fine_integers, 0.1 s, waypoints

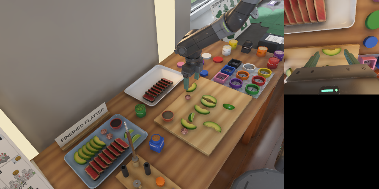R 600 -59 57, 0 0 -100, -5 -100 0, 83. Base. Camera 245 641 693, 53 -52 -67, -77 -63 -12
59988,-5864,5683,-31399,789,-11,8295,0,0,0

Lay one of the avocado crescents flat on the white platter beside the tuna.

59958,-5847,3121,-31394,815,10,7995,64,22,-8
